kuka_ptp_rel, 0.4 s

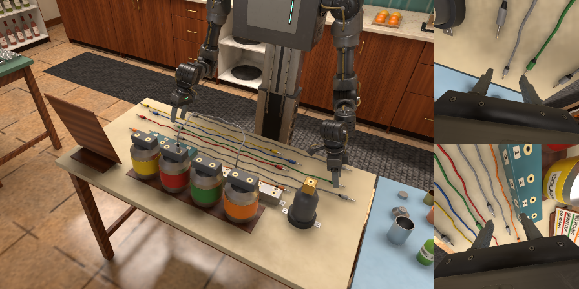R joints 1 11 -13 117 2 -102 -73, 442 -274 143, 26 -13 -96, 96 -6 27, 58. L joints -2 13 12 104 -27 -98 -68, 407 431 82, 7 30 -95, -99 -10 -11, 57. Torso joints 926. Base. Camera 1361 451 935, -67 -38 -63, -50 87 0

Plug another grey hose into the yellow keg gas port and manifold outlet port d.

R: PTP_REL {A1 1.33, A2 0.22, A3 -3.22, A4 -11.85, A5 -2.25, A6 -1.53, A7 0.51}
L: PTP_REL {A1 1.53, A2 4.10, A3 -1.19, A4 -5.71, A5 -2.23, A6 0.79, A7 -2.72}
